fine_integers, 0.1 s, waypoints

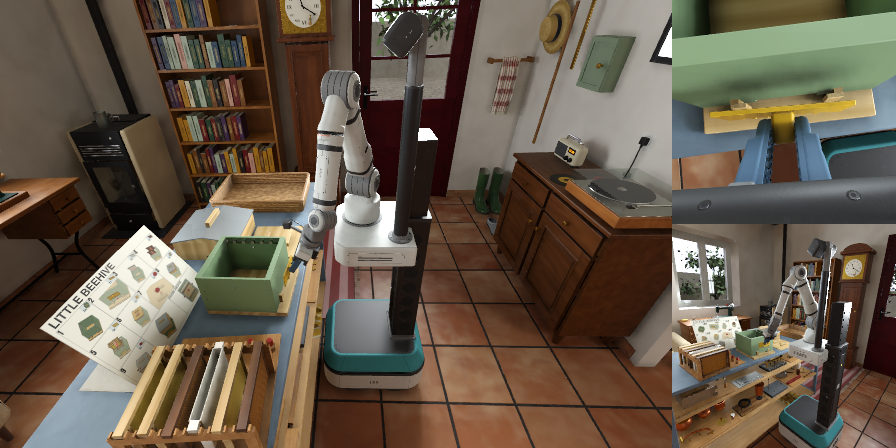R 303 303 946, 50 -4 -87, -7 -100 0, 17. Base. Camera 106 1107 1647, 5 -83 -55, -100 -3 -4
30260,30266,94603,30123,-1035,8052,1670,0,0,0

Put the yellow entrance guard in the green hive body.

31557,30167,92658,30208,-803,8121,0,30,9,-9
